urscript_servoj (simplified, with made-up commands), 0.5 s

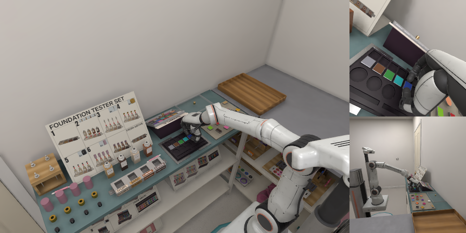R joints 5 -5 117 -7 34 -14, 602 -21 12, 2 -2 -100, 100 -3 2, 9, tips 24 46 155, 25 87 157, 9 64 89, -15 60 79, -31 59 72. Torso joints 296. Base. Camera -45 585 930, 60 -46 -66, -61 -79 0
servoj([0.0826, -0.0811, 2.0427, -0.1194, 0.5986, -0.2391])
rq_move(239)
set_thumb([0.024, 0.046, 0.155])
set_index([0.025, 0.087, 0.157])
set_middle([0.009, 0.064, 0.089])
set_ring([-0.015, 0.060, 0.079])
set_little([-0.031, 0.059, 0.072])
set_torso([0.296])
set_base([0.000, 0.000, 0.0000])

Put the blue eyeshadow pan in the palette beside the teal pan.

servoj([0.0828, -0.0813, 2.0410, -0.1198, 0.6007, -0.2397])
rq_move(231)
set_thumb([0.024, 0.043, 0.154])
set_index([0.025, 0.091, 0.157])
set_middle([0.009, 0.063, 0.097])
set_ring([-0.015, 0.059, 0.083])
set_little([-0.030, 0.056, 0.076])
set_base([0.000, 0.000, -0.0004])
